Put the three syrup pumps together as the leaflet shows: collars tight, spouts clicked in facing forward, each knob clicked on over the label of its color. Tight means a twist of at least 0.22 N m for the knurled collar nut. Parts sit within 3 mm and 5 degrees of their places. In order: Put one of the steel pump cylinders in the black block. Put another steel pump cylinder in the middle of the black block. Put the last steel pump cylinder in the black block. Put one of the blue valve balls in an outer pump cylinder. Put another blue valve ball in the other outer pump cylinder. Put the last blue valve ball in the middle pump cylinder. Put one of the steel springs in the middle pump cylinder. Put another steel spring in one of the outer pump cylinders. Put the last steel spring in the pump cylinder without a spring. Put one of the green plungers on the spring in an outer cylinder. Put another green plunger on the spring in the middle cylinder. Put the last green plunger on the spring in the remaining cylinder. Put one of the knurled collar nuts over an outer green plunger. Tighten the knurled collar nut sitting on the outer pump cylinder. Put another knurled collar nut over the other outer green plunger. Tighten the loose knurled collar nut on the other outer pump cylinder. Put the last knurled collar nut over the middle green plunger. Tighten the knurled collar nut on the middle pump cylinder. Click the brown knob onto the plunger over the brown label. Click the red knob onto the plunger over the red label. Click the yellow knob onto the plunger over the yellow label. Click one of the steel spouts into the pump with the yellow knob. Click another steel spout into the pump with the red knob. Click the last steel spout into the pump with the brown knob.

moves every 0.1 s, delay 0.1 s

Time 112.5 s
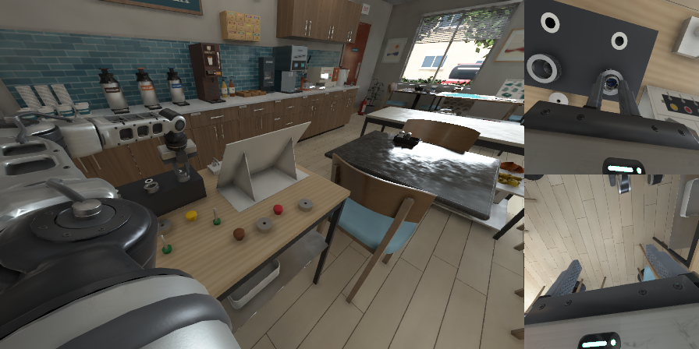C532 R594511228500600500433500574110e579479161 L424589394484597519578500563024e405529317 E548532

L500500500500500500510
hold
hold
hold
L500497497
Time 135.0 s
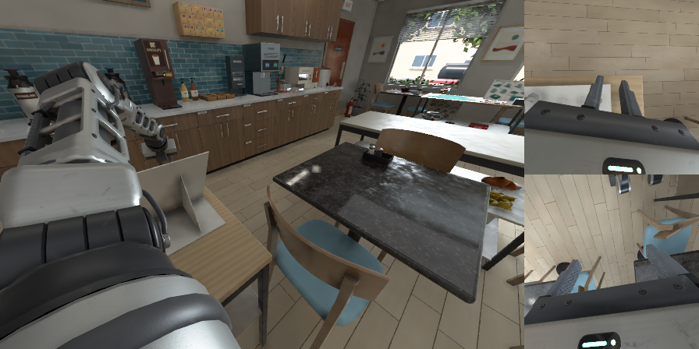C533 R594511228500600500433500574110e578479160 L395592420474583550589500546028e424511330 E548532

B510500499
hold
hold
L507501499
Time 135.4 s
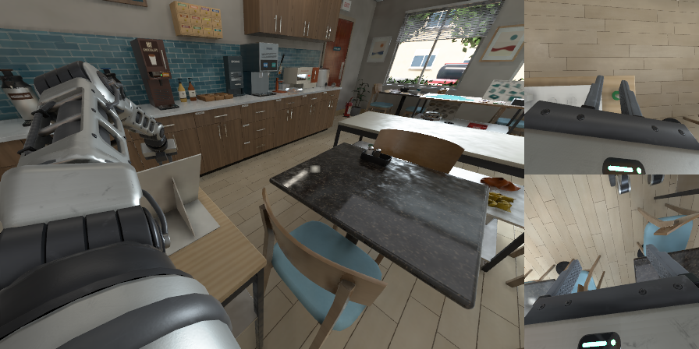C532 R594511228500600500433500574110e579479161 L395592420474583550589500546028e426511331 E548532

L516503499e505495501
L521507499
L520512499
L514513499
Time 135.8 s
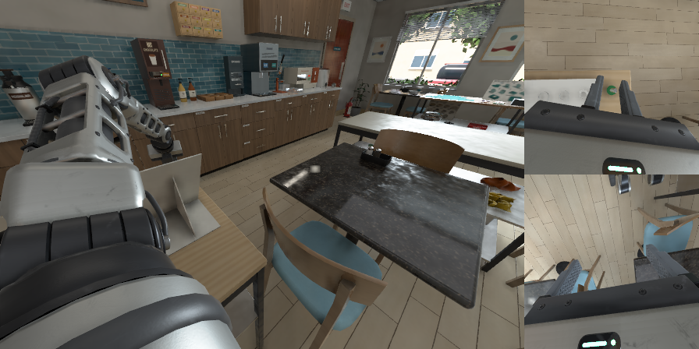C532 R594511228500600500433500574110e579479161 L401594419474583550589500546028e428509332 E548532

L506512499
L501506500
hold
L500500500
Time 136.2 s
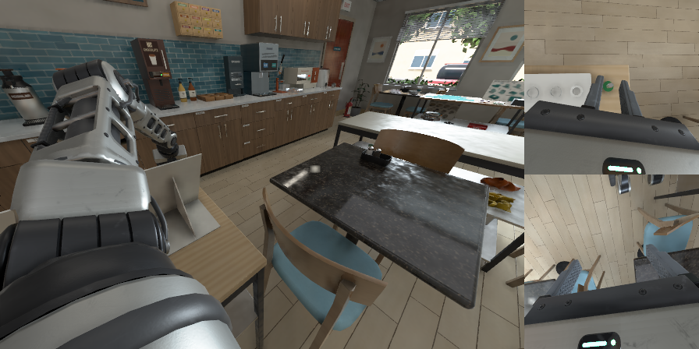C532 R594511228500600500433500574110e579479161 L404597419474583550589500546028e430511334 E548532

hold
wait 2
L500508501
L501516502
L500520502
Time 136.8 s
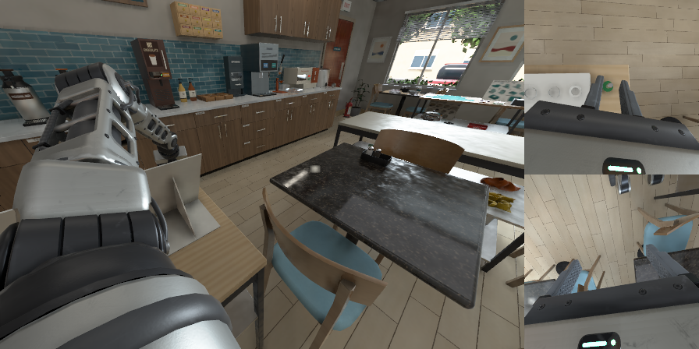C532 R594511228500600500433500574110e579479161 L404600420474583550589500546028e430511334 E548532

L500517501501500500500
L500512500
L501507500
L500503500
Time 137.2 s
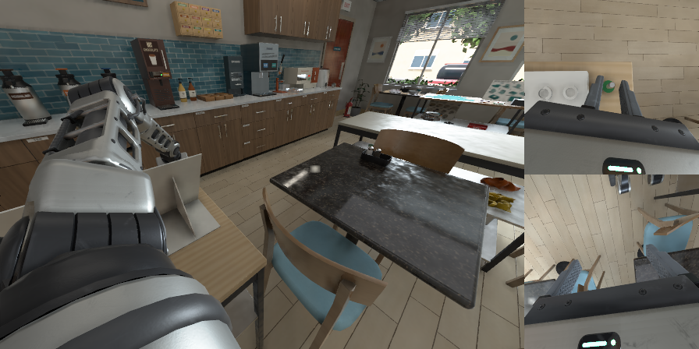C532 R594511228500600500433500574110e579479161 L404606420474582550589500546028e430517336 E548532

hold
hold
L500500500500500500472
hold
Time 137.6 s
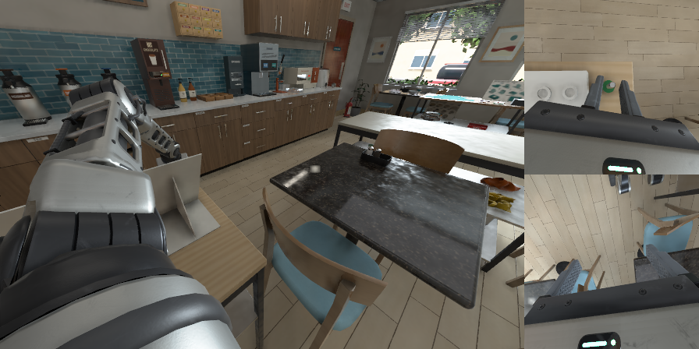C532 R594511228500600500433500574110e579479161 L404607420474582550589500546028e430517336 E548532

hold
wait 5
L501500500
hold
hold
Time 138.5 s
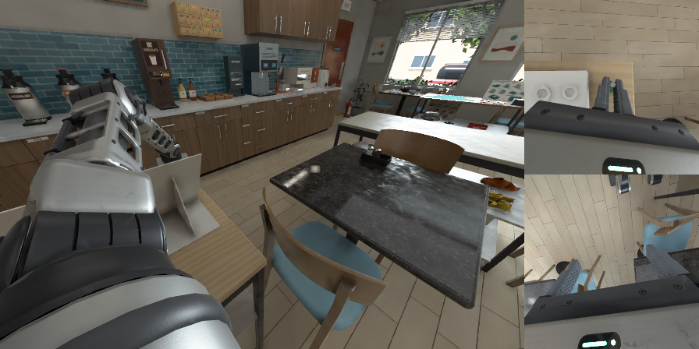C532 R594511228500600500433500574110e579479161 L404607420474582550589500546009e430517336 E548532

hold
L502493496500495500500
L505485490500490500500
L509474483500482500500e539465504
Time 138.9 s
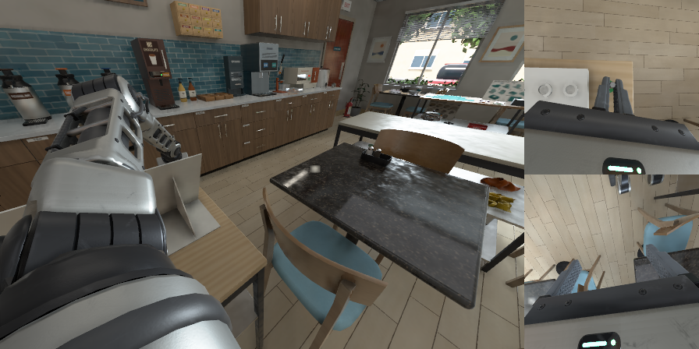C532 R594511228500600500433500574110e580479161 L405605419472582549587499550009e432516336 E548532

L511466475500475500500
L515457469499469500500e545459494
L517453465499465500500e531460485
L518452464500465500500e517465481
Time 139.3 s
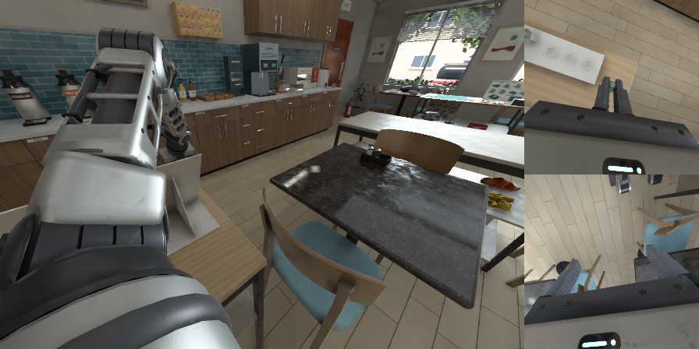C532 R594511228500600500433500574110e579479161 L410589408456583535561499579009e449500336 E548532

L517455466500467500500e506471480
L515462471499472500500e498480484
L512470478499477500500e494487488
L508480485499484500500e495493492
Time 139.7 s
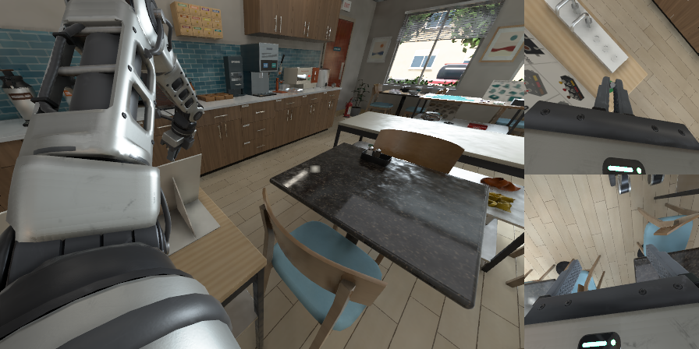C532 R594511228500600500433500574110e579479161 L416573396445582515525499597009e454487328 E548532

L505487490499490500500e496496495
L503493495500495500500
hold
hold
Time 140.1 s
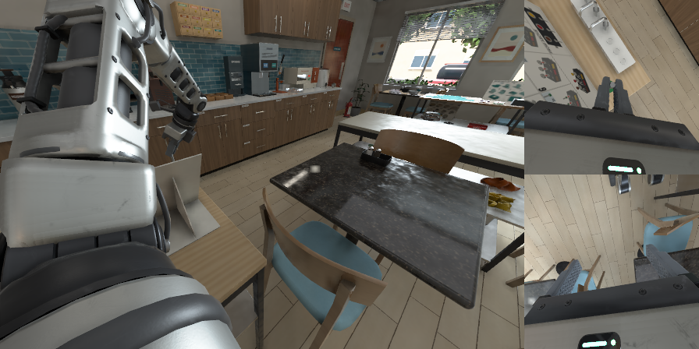C532 R594511228500600500433500574110e579479161 L419567391444582506509499600009e452484326 E548532

hold
B499500500
B493500500
B484500500
B474500500
B466500499
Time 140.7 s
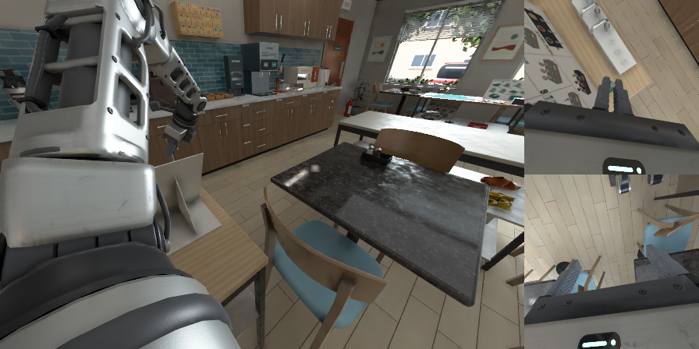C533 R594511228500600500433500574110e578479160 L419567391443582505509499600009e451484325 E548532

B459500499
B452500499
B445500500
B440500499
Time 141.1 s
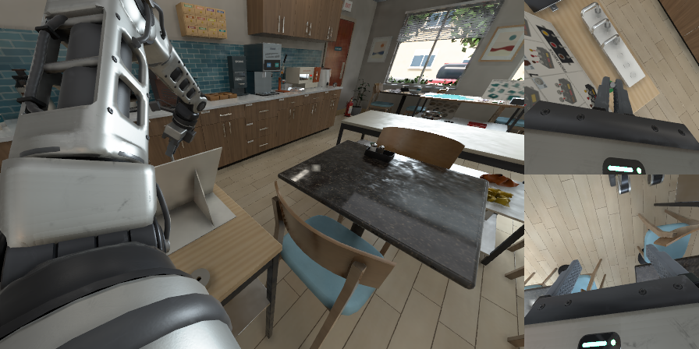C533 R594511228500600500433500574110e577479159 L419567391444582505509499600009e450484324 E548532

B436500499
B433500499
B430500499
B429500499
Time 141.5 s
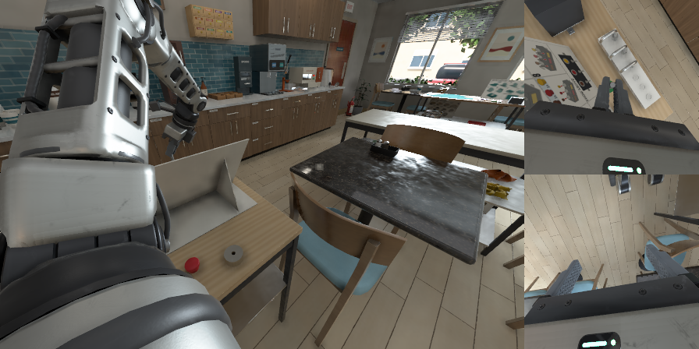C532 R594511228500600500433500574110e579479161 L419567391444582505509499600009e452484326 E548532

B429500499
B430500499
B432500499
B436500500
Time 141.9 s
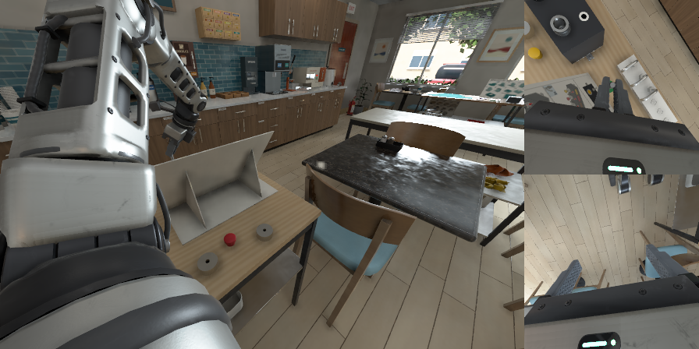C532 R594511228500600500433500574110e579479161 L419567391444582506509499600009e452484326 E548532

B440500500
B445500499
B450500499
B457500499
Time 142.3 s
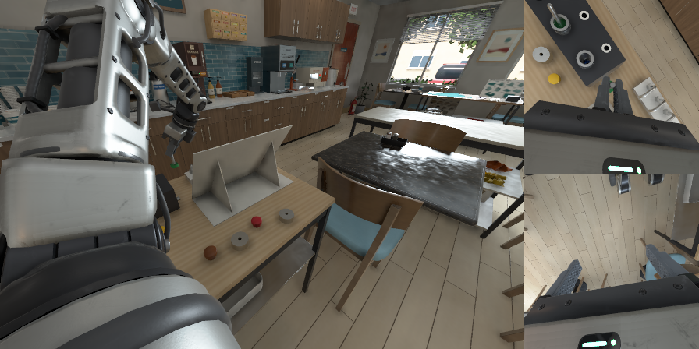C532 R594511228500600500433500574110e579479161 L419567391444582506509499600009e453484326 E548532

B465500500
B473500500
B482500500
B490500499
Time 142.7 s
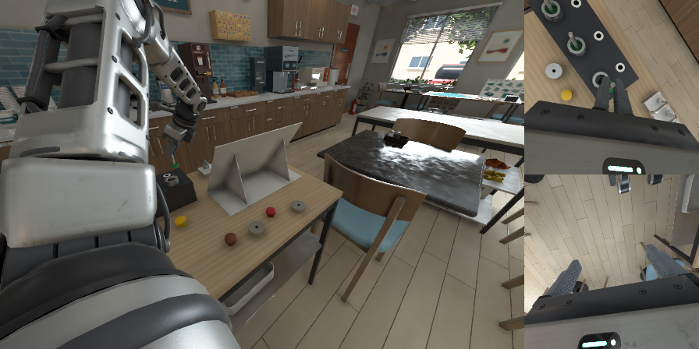C532 R594511228500600500433500574110e579479160 L419567391444582506509499600009e452484325 E548532

hold
hold
hold
hold
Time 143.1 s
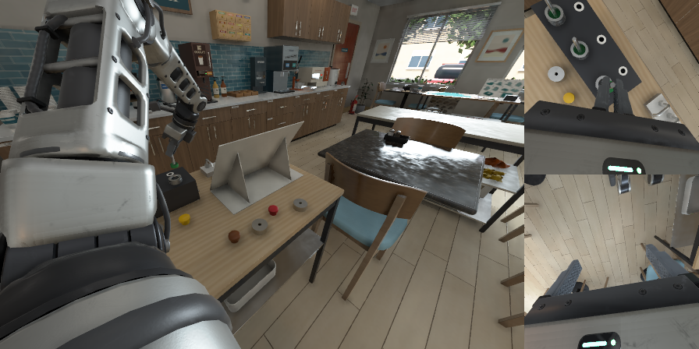C532 R594511228500600500433500574110e579479161 L419567391444582506509499600009e452484326 E548532

hold
L498509498e494503502
L496517497e488507503
L495521496e485509504
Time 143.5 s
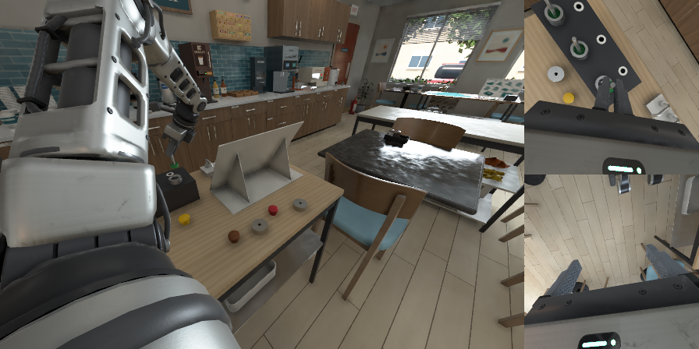C532 R594511228500600500433500574110e579479161 L419568390444582505508499600009e451485326 E548532

L496520496e485509503
L498516497e488508503
L499512499e491507503
L499512499e491508503
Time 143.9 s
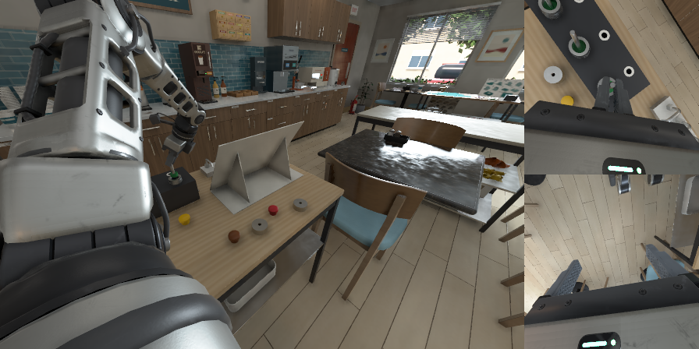C532 R594511228500600500433500574110e579479161 L417576389444582505509499600009e446488328 E548532

L500514500
L500512500
L500508500
hold
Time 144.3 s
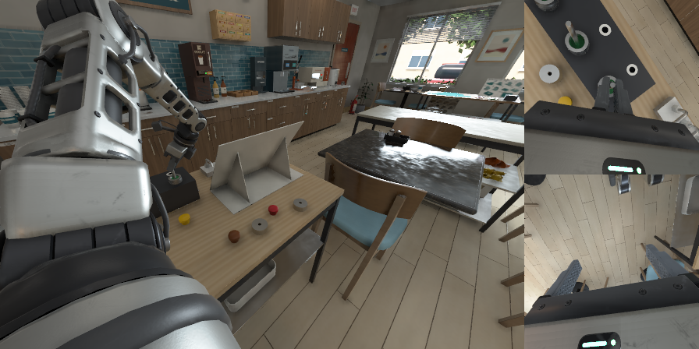C532 R594511228500600500433500574110e579479161 L417581389444582505509499600009e443491329 E548532

hold
hold
L500500500500500500510
hold
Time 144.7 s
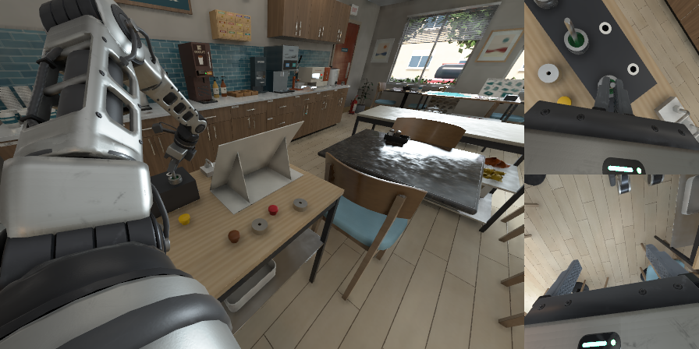C532 R594511228500600500433500574110e579479161 L417582389444582506509499600009e443492329 E548532

hold
hold
L500495500
L500486500
L500478497500500499500
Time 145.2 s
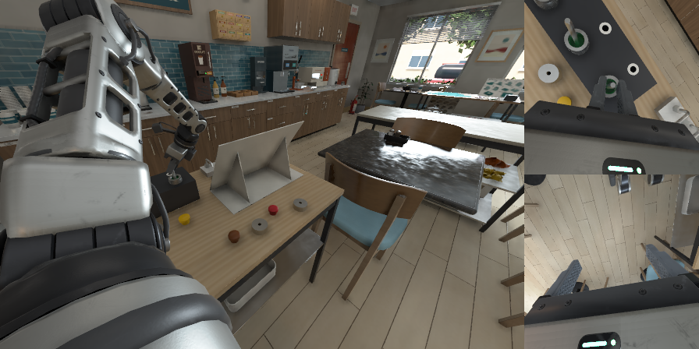C532 R594511228500600500433500574110e579479161 L417582389444582505509499600019e443492329 E548532

L499473492500500497500e486486483
L497476484499500493540e475486476
L496486474499500489540e465490470
L495499466498500486540e461495466
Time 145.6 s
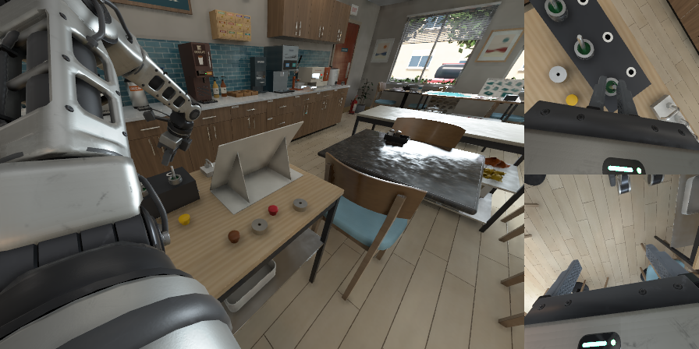C532 R594511228500600500433500574110e579479161 L416572385448585505509499600030e437486322 E548532

L495510461498500484515
L495519458498499483500
L495526457498499482500
L495532458498500483500
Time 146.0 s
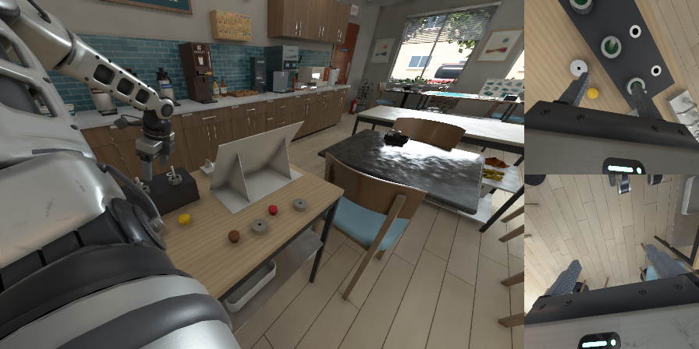C532 R594511228500600500433500574110e579479161 L415575369469595503508499600074e422484307 E548532

L495537460498500484500
L496542465498500485500e479515486
L497547472498500488500
L498547481499500493500
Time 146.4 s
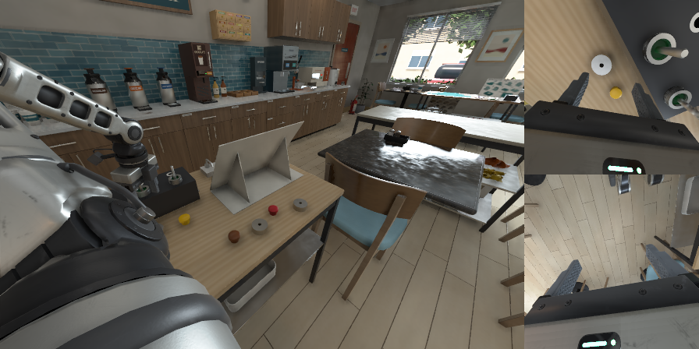C532 R594511228500600500433500574110e579479161 L413588354490600501508499600074e411490296 E548532

L499542491499500497500
L499532497
L499521500500500500500
L499512500
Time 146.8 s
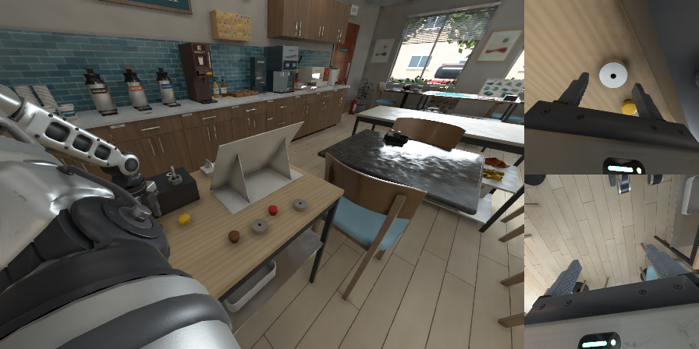C532 R594511228500600500433500574110e579479161 L412609347500600500508500600074e407498301 E548532

hold
hold
hold
L501506501
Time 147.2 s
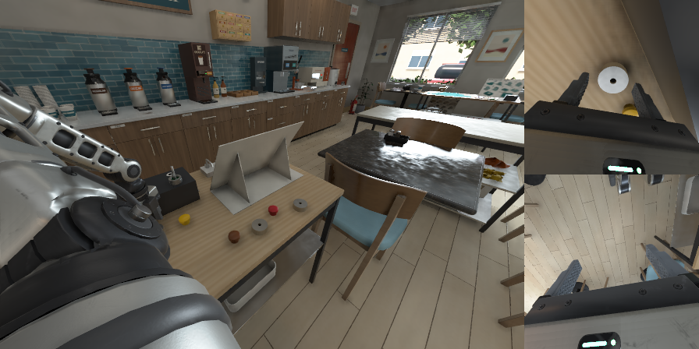C532 R594511228500600500433500574110e579479161 L412612347500600500508500600074e406500303 E548532

L501512502
L500515502
L500513501
L500509500
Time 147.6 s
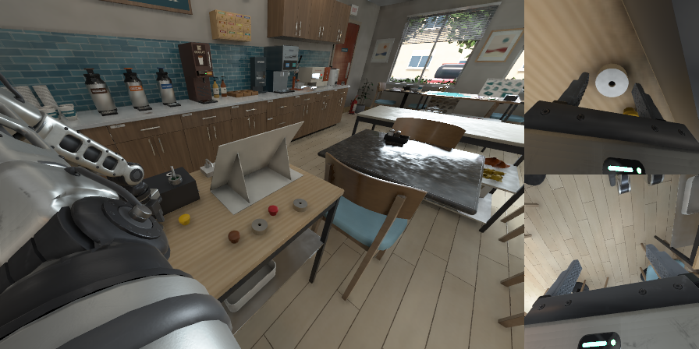C532 R594511228500600500433500574110e579479161 L412616348500600500508500600074e406503305 E548532

L500505500
hold
hold
L500500500500500500471
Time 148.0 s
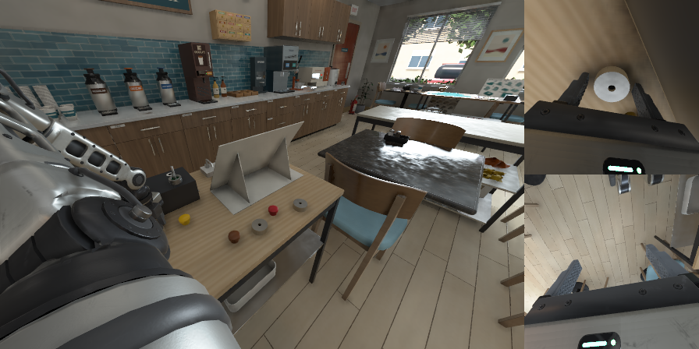C532 R594511228500600500433500574110e579479161 L412618348500600500508500600074e406504307 E548532

hold
hold
hold
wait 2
L500491500
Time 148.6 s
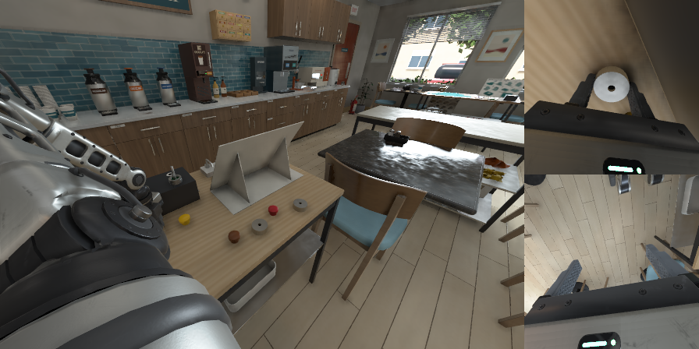C532 R594511228500600500433500574110e579479161 L412618348500600500508500600055e406504307 E548532

L500480500
L500467500
L498457500
L491450501e502478471
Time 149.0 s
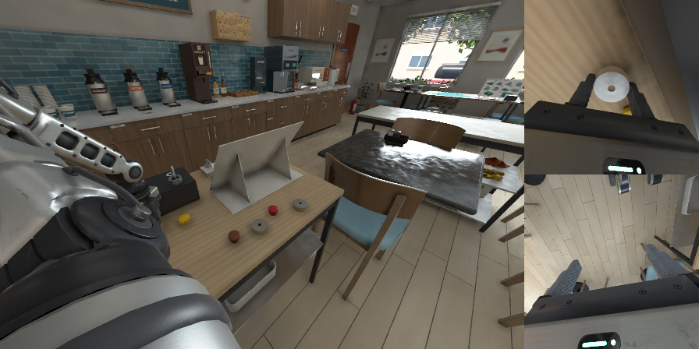C532 R594511228500600500433500574110e579479161 L412613348500600500508500600055e406500302 E548532

L483449502e501482471
L474452504e499489474
L467455505e498494478
L462459505e497498484
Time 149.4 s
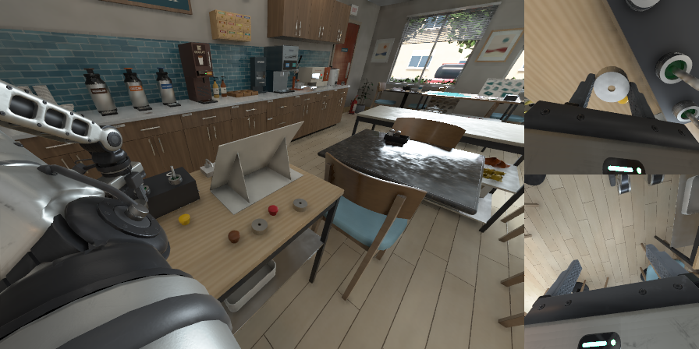C532 R594511228500600500433500574110e579479161 L405589349500600500508500600055e406492290 E548532

L459463505e496502491
L459470505e496505497
L461477505e496507503
L467488505
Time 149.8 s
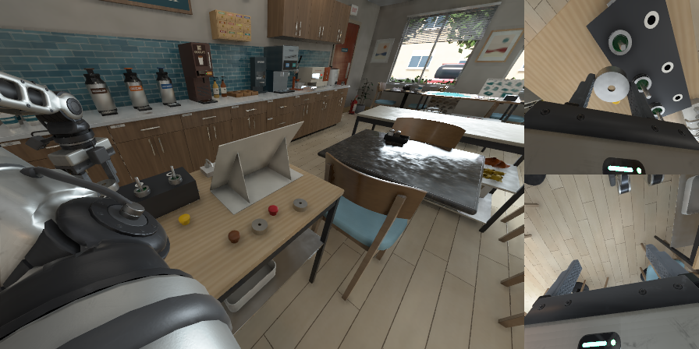C532 R594511228500600500433500574110e579479161 L388573351500600500508500600055e405492285 E548532

L475499504
L486508502
L494510501
L499507500
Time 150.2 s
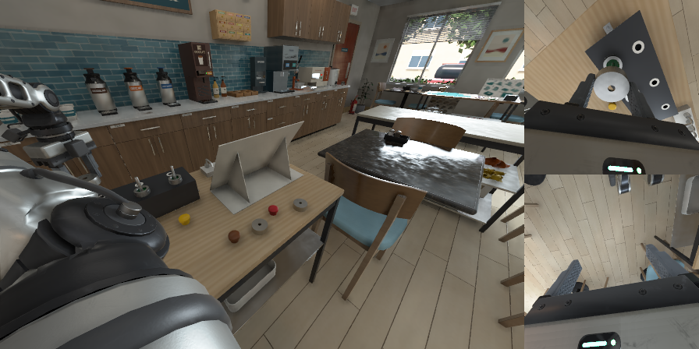C532 R594511228500600500433500574110e579479161 L377571352500600500508500600055e403496288 E548532

hold
hold
hold
L499503501
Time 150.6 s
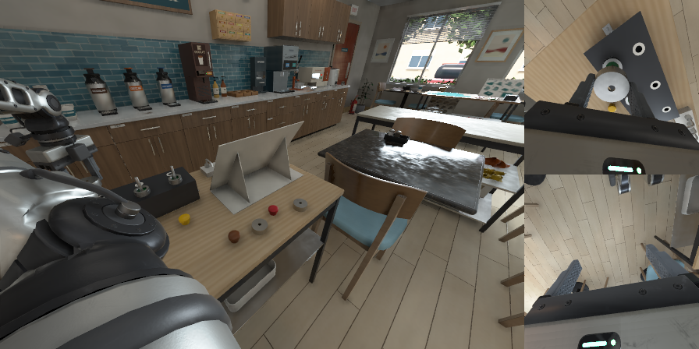C532 R594511228500600500433500574110e579479161 L377573352500600500508500600055e402497288 E548532

L499507501
L499509501
L500509500
L500512500
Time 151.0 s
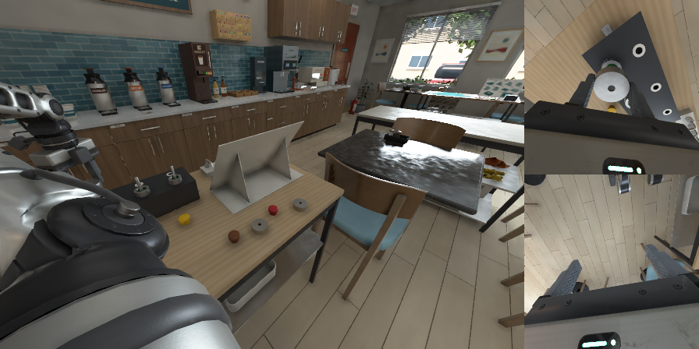C532 R594511228500600500433500574110e579479161 L377576353500600500508500600055e402498289 E548532

L501516500
L500520500
L500522499e498506506
L500520500
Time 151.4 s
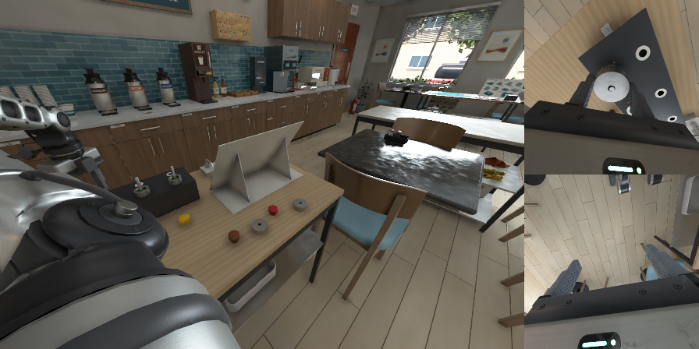C532 R594511228500600500433500574110e579479161 L377584352500600500508500600055e401501290 E548532

L500515500
L500509500
L500506500
hold
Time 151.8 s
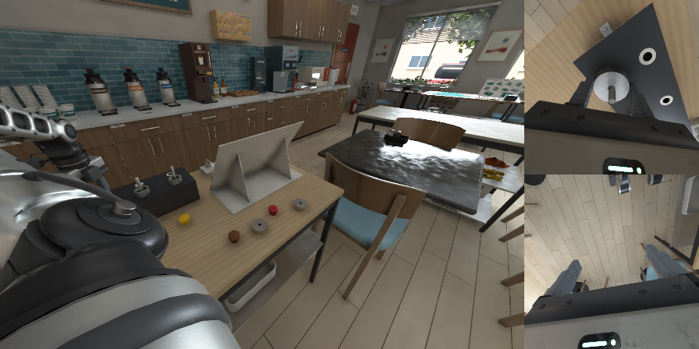C532 R594511228500600500433500574110e579479161 L377590353500600500508500600055e400503291 E548532

hold
hold
L500501500500518500500
L500501500500536500500
L500501500500544500500e495508494
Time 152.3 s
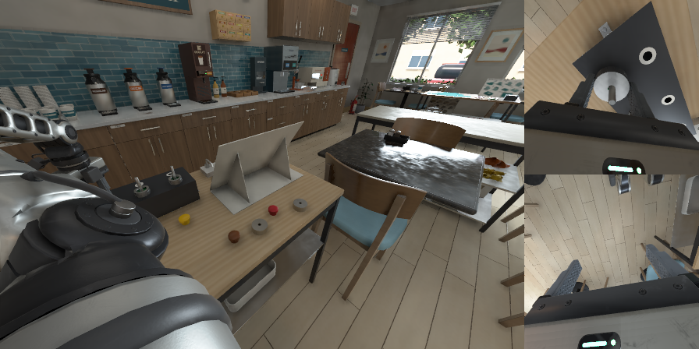C532 R594511228500600500433500574110e579479161 L377590353500600500518500598055e399504291 E548532

L500501500500545500500
L500501500500545500500
L500500500500542500500
L500500500500527500500
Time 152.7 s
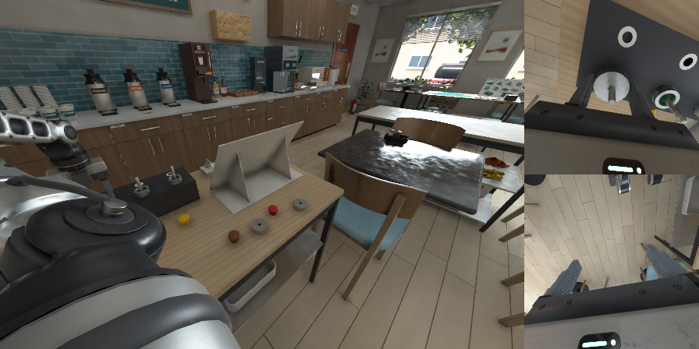C532 R594511228500600500433500574110e579479161 L377590353500600500568500573055e397508288 E548532

hold
L500500500500502500500
hold
hold
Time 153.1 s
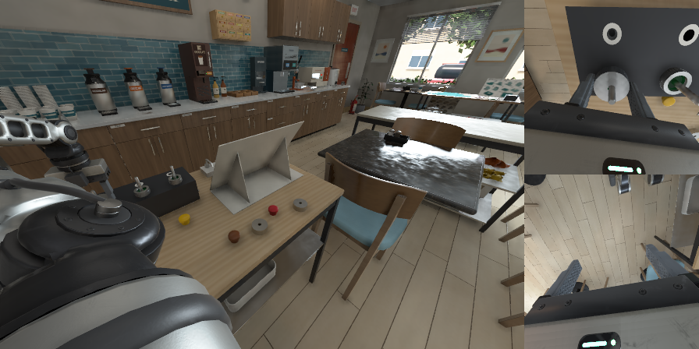C532 R594511228500600500433500574110e579479161 L377590353500600500588500548055e396510287 E548532

L500501500500500500510
L500501500500500500509
hold
L500500500
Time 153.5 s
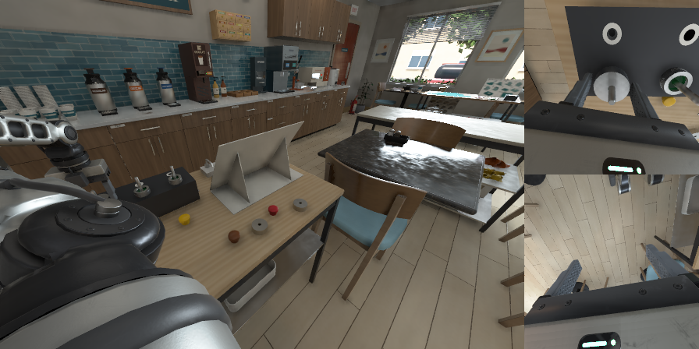C532 R594511228500600500433500574110e579479161 L377590353500600500588500548064e396510287 E548532

L500499500500496500500
L500499500500477500500e504492504
L500500500500456500500
L500500500500446500500
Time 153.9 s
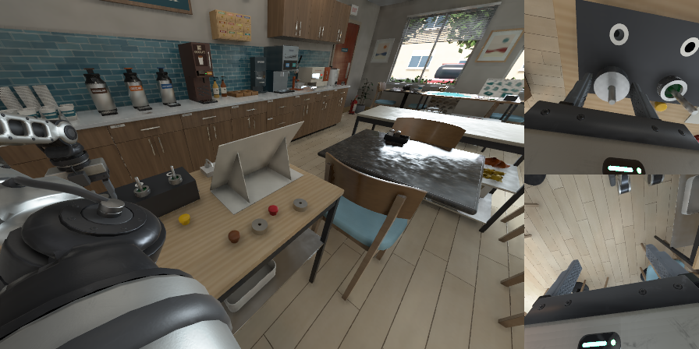C532 R594511228500600500433500574110e579479161 L377590353500600500575500567064e397509288 E548532

L500500500500444500500e507489508
L500500500500444500500
L500500500500444500500e508489510
L500500500500444500500
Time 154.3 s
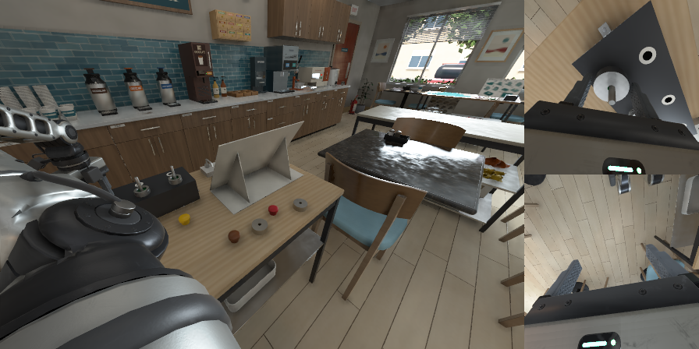C532 R594511228500600500433500574110e579479161 L377590353500600500501500600064e400504291 E548532

L500500500500444500500e510488511
L500500500500445500500
L500500500500445500500
L500500500500444500500e504496504
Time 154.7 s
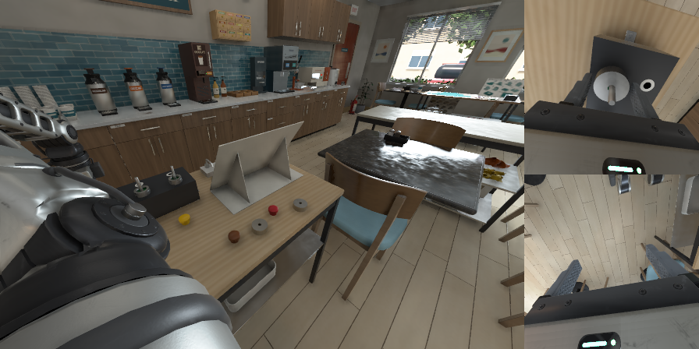C532 R594511228500600500433500574110e579479161 L377590352500600500435500576064e404499296 E548532

L500500500500444500500e501499501
L500500500500444500500e499501499
L500500500500444500500e500500499
L500500500500444500500e501499500
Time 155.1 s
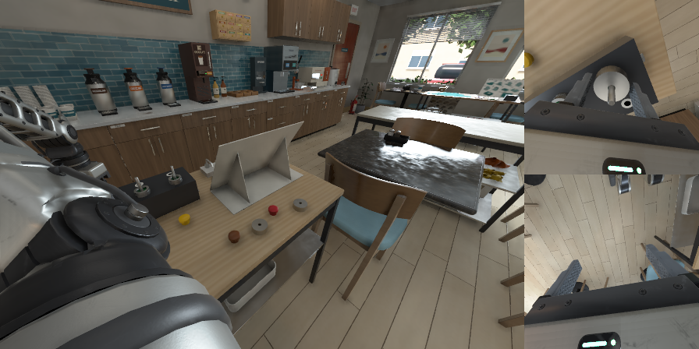C532 R594511228500600500433500574110e579479161 L377590353500600500400500492064e405498297 E548532

L500500500500444500500e501499501
L500500500500444500500e500500500
L500500500500444500500e499501499
L500500500500444500500e500500500
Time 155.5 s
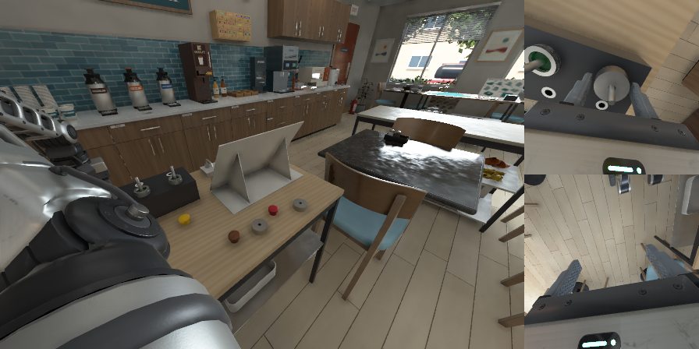C532 R594511228500600500433500574110e579479161 L377590353500600500438500421064e405498297 E548532

L500500500500444500500e501499501
L500500500500444500500e500500500
L500500500500444500500e498502498
L500500500500444500500e498502498
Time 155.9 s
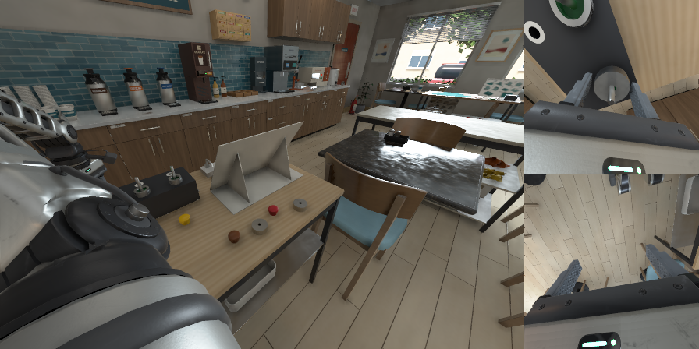C532 R594511228500600500433500574110e579479161 L377590353500600500517500401064e405498297 E548532

L500500500500444500500e500500500
L500500500500444500500e501499501
L500500500500444500500e500500500
L500500500500444500500
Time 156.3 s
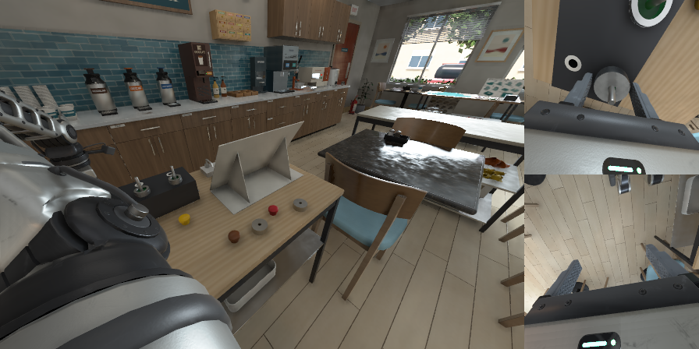C532 R594511228500600500433500574110e579479161 L377590353500600500584500446064e405498297 E548532

L500500500500448500500
L500500500500467501500
hold
hold
